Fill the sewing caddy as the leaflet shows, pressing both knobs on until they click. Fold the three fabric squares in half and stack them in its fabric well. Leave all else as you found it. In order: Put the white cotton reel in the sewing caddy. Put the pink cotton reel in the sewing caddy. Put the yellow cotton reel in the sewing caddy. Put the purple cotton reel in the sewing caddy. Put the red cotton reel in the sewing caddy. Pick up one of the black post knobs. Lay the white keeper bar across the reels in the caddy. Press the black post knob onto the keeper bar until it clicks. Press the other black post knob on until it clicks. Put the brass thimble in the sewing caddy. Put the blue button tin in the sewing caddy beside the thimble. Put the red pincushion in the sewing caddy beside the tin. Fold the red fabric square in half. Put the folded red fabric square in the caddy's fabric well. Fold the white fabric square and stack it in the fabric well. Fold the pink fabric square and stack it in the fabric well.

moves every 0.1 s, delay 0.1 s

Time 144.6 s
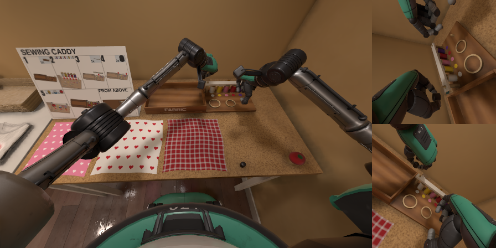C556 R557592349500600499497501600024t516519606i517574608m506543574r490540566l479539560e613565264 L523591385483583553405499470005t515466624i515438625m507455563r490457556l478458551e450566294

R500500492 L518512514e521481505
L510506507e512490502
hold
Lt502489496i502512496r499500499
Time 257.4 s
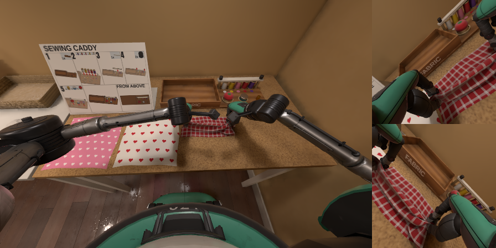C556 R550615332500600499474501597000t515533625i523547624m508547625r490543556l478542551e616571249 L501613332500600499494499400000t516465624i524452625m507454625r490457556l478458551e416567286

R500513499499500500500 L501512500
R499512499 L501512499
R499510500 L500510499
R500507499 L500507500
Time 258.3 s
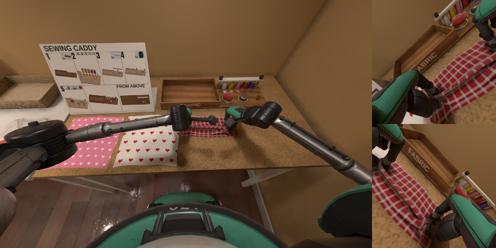C556 R549621332501600499475501597000t515533625i523547624m507546625r490543556l478542551e615573248 L501620332500600500494500400000t516465624i524452625m507454625r490457556l478458551e417569285

Rt501511496i500503500m499504499r500499502l500500502 Lt500492497i499497500m499496499r500500503l501501503
Rt500498499i502515501m500515500r500498507l501497505 Lt499504500i500486501m499483501r501504506l501503505
Rt500493500i501518501m500518501r500498506l501497507 Lt499509501i499486501m499483501r500502505l500502504
Rt499490501i500518500m499518501 Lt499512501i500482500m499483500r500501503
Rt499491501i498513500m499509501r500500502l500500504 Lt500507501i500491500m499492500r500500502l500500502
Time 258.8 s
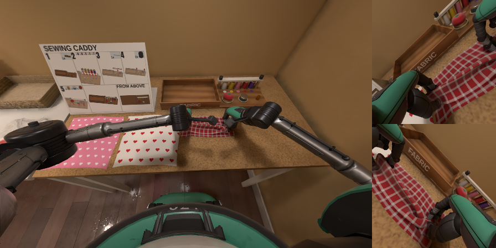C556 R549621332501600499474502597011t515532624i525558625m507559625r490540562l479539556e615573247 L501620332500600499494499400011t515467624i524442626m507440625r490460561l479461555e416570285

Rt500497500i498510499m499503500r500500502l500500502 Lt500502500i500496500m500497500r500500502
Rt500501500i499505500m500499500r500500502 Lr500500502
Ri500501500r500500502 Lr500500502l501500502
Rt500507499m500498499 Lr500500502
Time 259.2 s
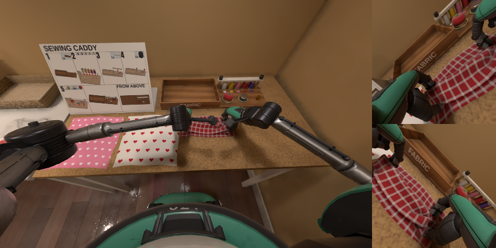C556 R549621332500600499474501597029t515525624i523571624m506567625r490540564l479539559e615573247 L501620332500600499494499400026t515474624i524433626m506433625r490460564l478461557e417570285

Rt501514497i500495500m499495499r500500499l500501498 Lr500500502
Rt502520494i500492499m499492497r500500497l501500497 Ll500500501
Rt502516494i500492498m500493497l501500497
Rt501507498i500496499m500496499r500500497l501501497
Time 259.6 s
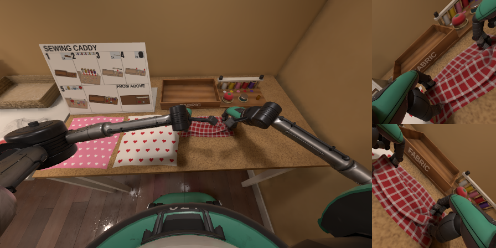C556 R549621332500600499474501597011t516539622i523567625m506562624r490540564l479539558e615573247 L501620332500600499494499400026t515473624i524433626m507433625r490460566l479461559e416569285

Rt499497502i500500501m500500501r500500497l501500498
Rt499493503i500502501m500502501l500500498
R500499500t499493503m500502501r500500497l500500498
R500498500t499494502m500501501r499501498 L500498499
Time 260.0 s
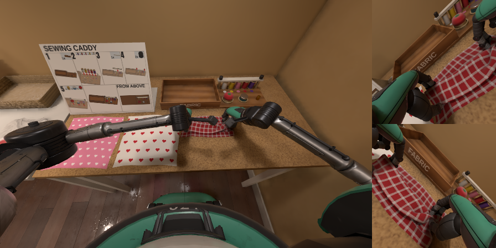C556 R549621332500600499474501597005t516542621i523564625m506560623r490540560l479540555e615573247 L501620332500600499494499400026t515473624i524433626m507433625r490460566l479461560e417569285

R500496500i501501501r499501500l500501500 L500496499
R500494500t500497501i501502501m500501501r500501502l500500501 L500494500
R500494500r500500503l500500502 L500494500
R500494500t500491501m500506501r500500504l500500504 L500494500
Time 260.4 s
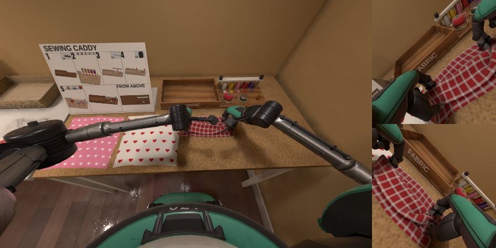C556 R549620332500600499474501597013t515536623i524566625m506561624r490541560l479540554e615573248 L501618331500600499494499400026t515473624i524433626m507433625r490460566l479461560e416569285

R500494500r500500504l500500503 L500494500
Rl500500502 Le500496503
Rr500500502l500500501
Rr500500502l500500501
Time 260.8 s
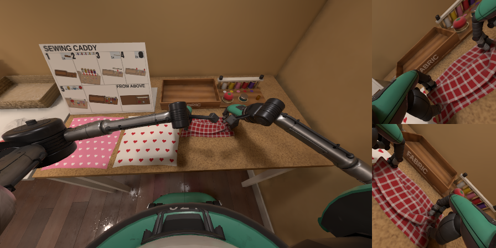C556 R549618332501600499475501597024t515528624i524567625m506567625r490541564l478540558e615572248 L501616332500600500494500400026t515473624i524433626m507433625r490460566l479461560e416568286

hold
R500500500500499500500r500499501
R498500500500497500500l501499501 L501499502
R497501501500495500500 L501498503500501500500
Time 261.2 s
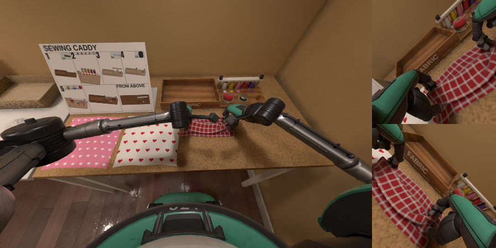C556 R549618332501600499473501596025t515527624i524567625m506567625r490540566l478540559e615572248 L501616332500600499494499400026t515473624i524433626m507433625r490460566l479461560e416568286

R497501502500494500500 L501497503
R497501502500495500500 L501497503
R497501501500495501500 L501498504500501500500
R497501500501495501500 L501498503
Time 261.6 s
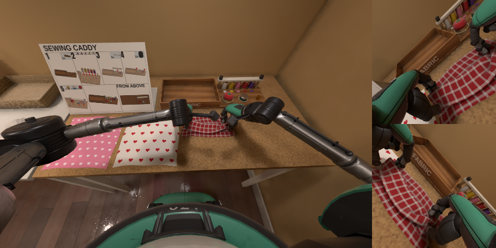C556 R548618333501600499466501594025t515527624i524567625m506567625r490540566l479539559e615572249 L502615333500600499493499400026t515473624i524433626m507433625r490460566l479461560e417567286

hold
R499500500500499500500
L500500500
hold
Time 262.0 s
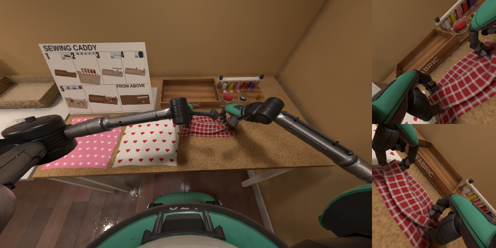C556 R547618333500600499462501593025t515527624i524567625m506567625r490540566l479539559e615572249 L502615334500600499492499400026t515473624i524433626m507433625r490460566l479461560e417567287

Rt500503500i500496500m500496500 Lt500497500i500505500m500504500
Rt500504500i500495500m500495500 Lt500495500i500506500m500505500
Ri500495500m500495500 Li500506500m500505500
Rt500503500i500495500m500495500 Lt500496500i500506500m500505500
Rt500503500i500495500m500495500 Lt500496500i500506500m500505500
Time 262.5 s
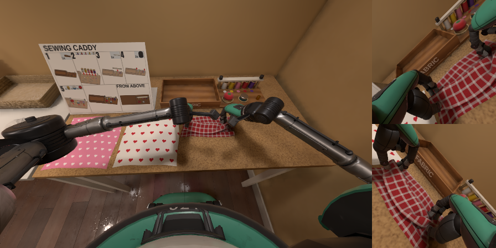C556 R547618333500600499462501593017t515531624i524562625m506563625r490540566l479539559e615572249 L502615334500600499492499400017t515469624i524438626m507438625r490460566l479461560e417567287

Rt500503500i500494500m500495500 Lt500496500i500506500m500505500
Rt500504500i500494500m500495500 Lt500496500i500507500m500505500
Rt500504500i500494500m500495500 Lt500496500i500507499m500505500
Ri500494500m500495500 Lt500496500i500507499m500505500
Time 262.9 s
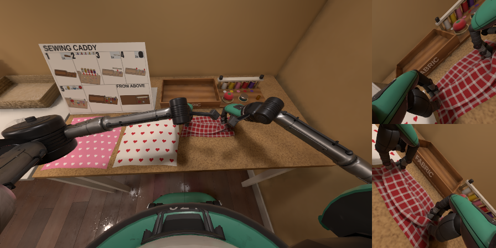C556 R547618333500600499462501593007t515534624i524556626m506557626r490540566l479539559e615572249 L502615334500600499492499400006t515465624i524445626m507444625r490460566l479461560e417567287

Rt500504500i500494499m500494499 Lt500496500i500505499m500506500
Rt500505500i499493498m500494499 Lt500495500m500506500
Rm500494500 Lt500493500m500506500
Rt500507500 Lt500494499i499503499m499503499
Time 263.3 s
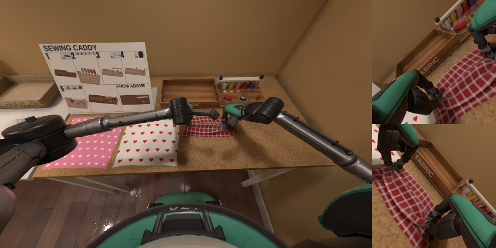C556 R547618333500600499462501593000t515536625i525550626m506551626r490540566l479539559e615572249 L502615334500600499492499400000t515464625i525451625m507449626r490460566l479461560e417567287

Rt501509498m500496498 Lt501485495i497507497m499508496r500500498l500500499
Rt502519494i497492497m499492495r500500497l500500498 Lt502477491i496510496m498512493r500500497l501500497
Rt503526489i496488495m499487492 Lt503473489i495512495m498514492
Rt503526489r500500497l501500497 Lr500500497l501499497
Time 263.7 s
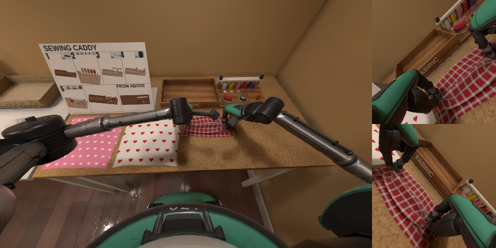C556 R547618333500600499462501593000t515537626i525549625m506550627r490540566l479539559e615572249 L502615334500600499492499400000t515463626i524451625m507450627r490460564l479461558e417567287

Ri495489495r500500497 Lr500500497l501500497
Rr500500497l501501497 Li499514494
Rr500500497 Lr500500497l500500498
Rr500500497l500500498 Ll500500498
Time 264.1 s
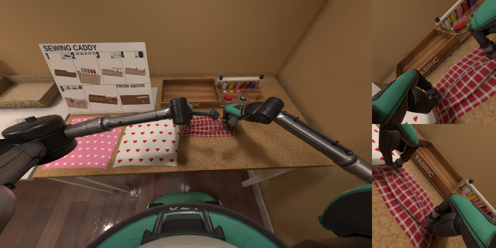C556 R547618333500600499462501593000t512540624i523547625m502549626r490540562l479539556e615572249 L502615334500600499492499400000t513463625i521450625m506451626r490460561l480461555e417567287

Rr500500497l500500498 Li497512495r500499497
Rl500500498 Ll500499498
R500498500r500501498l500501498 L500498500
R500496500 L499496500r499499498
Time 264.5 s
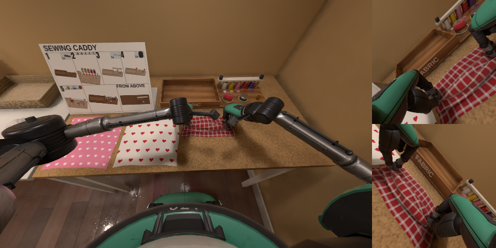C556 R547618333500600499462501593000t512540624i523548625m502549626r491540558l479540553e615572249 L502615334500600499492499400000t513463625i522452625m506451626r490459558l479460552e417567287

R501492500l500501499 L499493500l500499499
R501488500r499501499l500501499 L499490500501500500500r499499499
R501486501 L499487501r500498499
R501486501r499502499 L499487501l500499500
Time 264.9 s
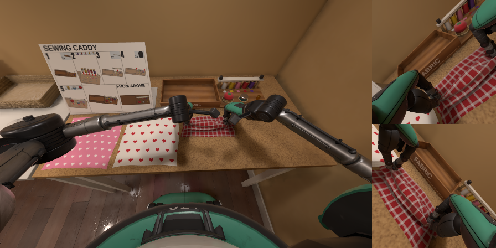C556 R547615333500600499462501593000t512540624i523548625m502549626r490541557l479541551e616571250 L502612334500600500492500400000t513463625i521452625m506451626r490458556l478459551e417566287

R501486501 L499488501
R501487501 L499488500
R501486502500501500500 L499487500
R501486502 L499487501
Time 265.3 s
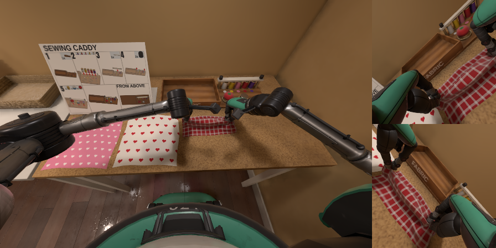C556 R548610334500600499462501593000t512540624i523548625m502549626r490542556l478542551e617569251 L501607334500600500492500400000t513463625i521452625m506451626r490457556l478458551e416565288

R501486502499502500500 L498488501
R501486503 L498488501
R500487503500501500500 L498488502e498492503
R501487503500501499500 L499488502
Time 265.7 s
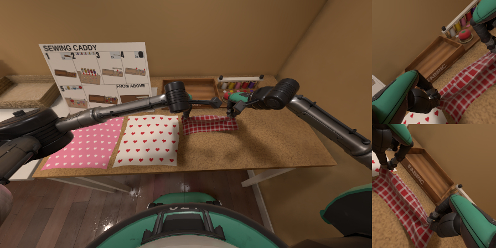C556 R548604335500600499465501594000t512540624i523548625m502549626r490542556l478542551e616568253 L501602334500600500492500400000t513463625i521452625m506451626r490457556l478458551e416563288

R501488502500502500500 L499489501
R501491501 L499491500
R501494501 L499494500
hold
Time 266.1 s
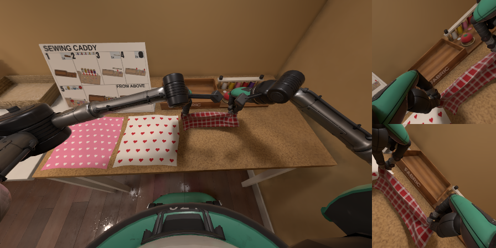C556 R549599336500600499467501594000t512540624i523548625m502549626r490542556l478542551e616568254 L500597335500600500492500400000t513463625i521452625m506451626r490457556l478458551e416560289

R500499500
hold
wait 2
R497497501 L496497501
R493494503 L492495503
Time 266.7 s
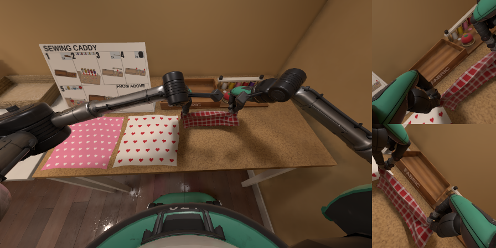C556 R549598336500600499466501594000t512540624i523548625m502549626r490542556l478542551e616567255 L500597335500600500492500400000t513463625i521452625m506451626r490457556l478458551e416560290

R489492505500500499500 L488492505
R485490506 L485490506
R484488507 L483488507
R484488506 L483488507
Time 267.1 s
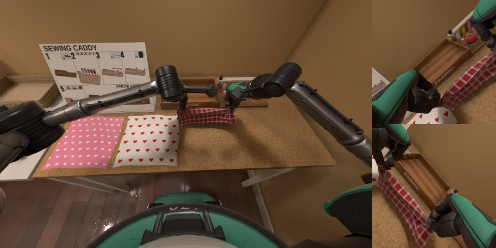C556 R544595338500600499466501594000t512540624i523548625m502549626r490542556l478542551e612570260 L496594337500600500492500400000t513463625i521452625m506451626r490457556l478458551e412559288

R484488506 L484489507
R485489507 L485489507
R486491510501501500500 L485490509
R487493511 L486493512
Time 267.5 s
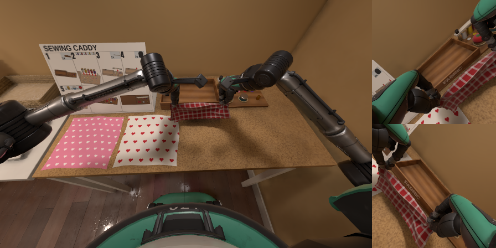C556 R537590341501600499466501594000t512540624i523548625m502549626r490542556l478542551e606572268 L489589340500600500492500400000t513463625i521452625m506451626r490457556l478458551e407556287

R488496514500500500500 L488496515
R490498516 L490498516
R492499518 L491499518e497494501
R492500518 L491500519
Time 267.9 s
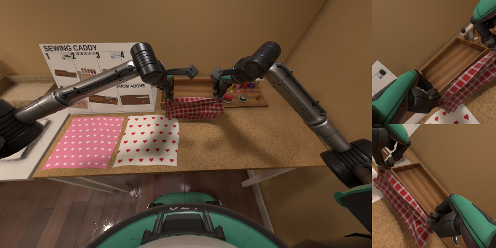C556 R532588347501600499467501594000t512540624i523548625m502549626r490542556l478542551e600573274 L484587346500600500492500400000t513463625i521452625m506451626r490457556l478458551e405555286

R493501519 L492501519
R494502519501500500500 L494502518
R496504519502500500500 L496504518501501500500
R498505519 L498505519502500500500
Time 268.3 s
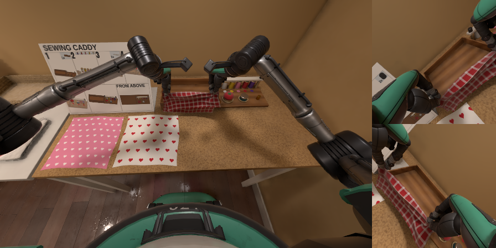C556 R529589355501600499467501594000t512540624i523548625m502549626r490542556l478542551e595573280 L481587354500600500492500400000t513463625i521452625m506451626r490457556l478458551e405553286

R500506518502500500500 L499506519502500500500
R500506519503500500500 L499507519502500500500
R500506519 L499507518502500500500
R500506518502500500500 L500507518502500500500
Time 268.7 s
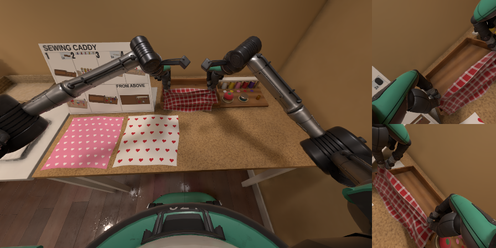C556 R528591363501600502467499594000t512540624i523548625m502549626r490542556l478542551e591573282 L480589362500600502492502400000t513463625i521452625m506451626r490457556l478458551e408554288

R500505515502500500500 L500505515502500500500
R500504511 L500504510
R500502506 L500502505
R501500502501500500500
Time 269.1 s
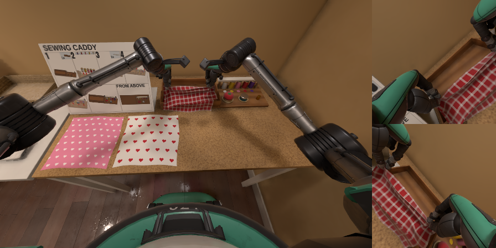C556 R528594370501600503467497594000t512540624i523548625m502549626r490542556l478542551e588573284 L480592369500600504492504400000t513463625i521452625m506451626r490457556l478458551e411554289

hold
R501500499
hold
hold
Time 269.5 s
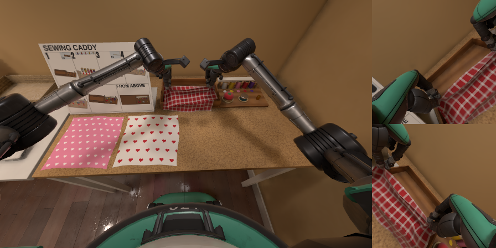C556 R528594370501600504467496594000t512540624i523548625m502549626r490542556l478542551e588573284 L480592369500600504492504400000t513463625i521452625m506451626r490457556l478458551e411555289

hold
R500502502 L500502501501500500500
R500505505501500500500 L500505503
R501508507 L500509505501500500500
R501510509501500501500 L501511507502500500500
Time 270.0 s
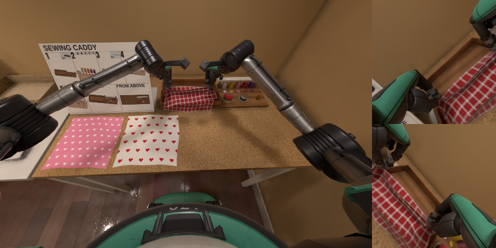C556 R528595372501600505467496594000t512540624i523548625m502549626r490542556l478542551e588573284 L480594370501600505492505400000t513463625i521452625m506451626r490457556l478458551e411555289

R501511510502500501500 L501512508
R501512511 L501511508502500501500
R501512510502500500500 L501511508
R501511510502500500500 L501512507502500500500e503501501
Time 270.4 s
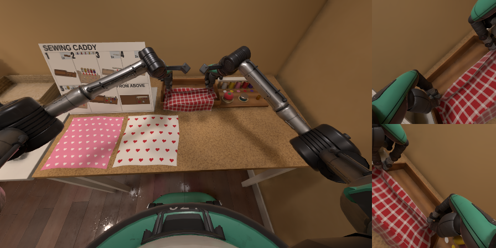C556 R528601376500600507467494594000t512540624i523548625m502549626r490542556l478542551e587574284 L480599374500600508492508401000t513463625i521452625m506451626r490457556l478458551e413557290

R501511510502500500500 L501513507
R500512510 L500512507502500500500
R500513509 L500513505
R501513508501500500500 L500513505
